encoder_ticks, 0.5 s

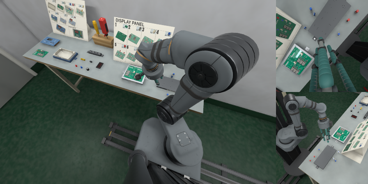R joints -38 -17 -8 137 -47 64 66, 395 192 98, 33 -23 -92, -20 -97 17, 40. Torso joints 621. Base. Camera 0 190 635, 44 16 -88, 33 -94 0
1618,1849,1958,3606,1513,2776,2797,40,621,0,0,2048

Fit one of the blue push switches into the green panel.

1720,1628,1871,3717,1479,2771,2800,40,622,0,0,2048
